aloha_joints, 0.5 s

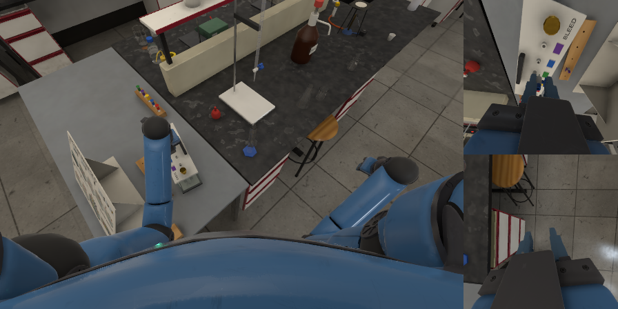R joints 52 -2 125 6 -95 -10, 357 -529 225, 37 -30 -88, -63 -77 0, 36. L joints -4 7 117 -9 -110 -148, 499 221 218, 25 13 -96, -53 85 -3, 19. Torso joints 827. Base. Camera 95 -5 885, 48 -3 -88, -6 -100 0
[-0.063, 0.122, 2.042, -0.152, -1.917, -2.582, 0.20, 0.904, -0.027, 2.178, 0.108, -1.661, -0.182, 0.38, 0.827, 0.000, 0.000, 0.000]

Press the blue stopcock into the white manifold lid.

[-0.075, 0.102, 1.980, -0.125, -1.862, -2.666, 0.00, 0.904, -0.027, 2.177, 0.109, -1.660, -0.183, 0.38, 0.827, 0.000, 0.000, 0.000]
